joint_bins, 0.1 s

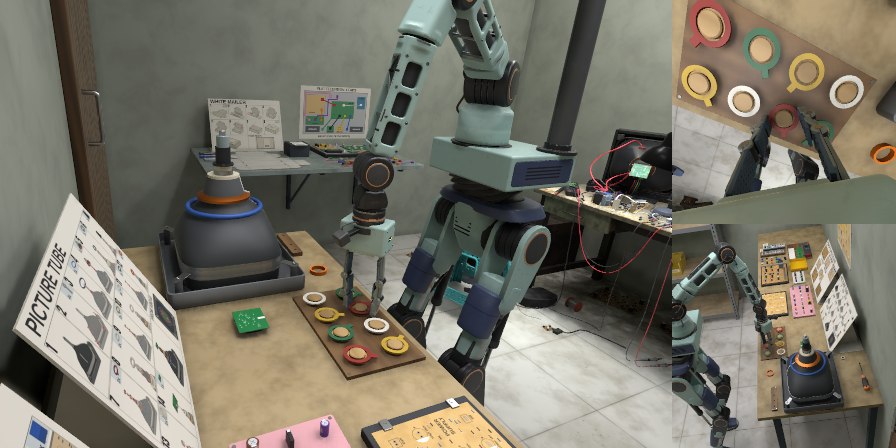R joints -28 57 -11 112 39 15 -53, 429 135 26, -1 0 -100, 61 -79 0, 47. Torso joints 426. Base. Camera 857 801 480, -44 -83 -34, -89 45 6

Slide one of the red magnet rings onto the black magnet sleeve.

124 122 122 132 133 133 123 68 128 128 128 128
